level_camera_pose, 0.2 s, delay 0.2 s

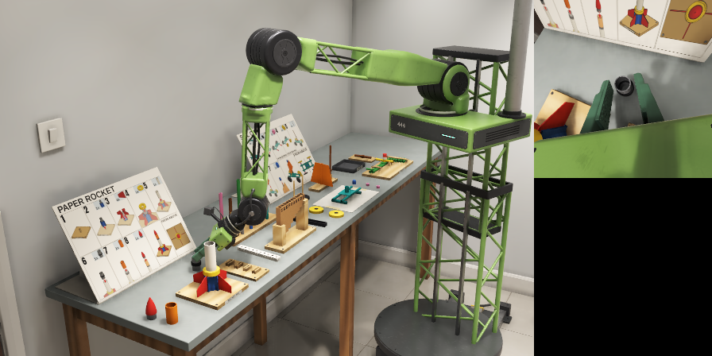R -242 829 1723, -76 65 2, 3 0 100, 35. Base. Camera 874, -1 32 95, 100 3 0
R439707681424565502503500600035 B500500500

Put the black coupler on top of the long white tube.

R438709681424565502503501600034
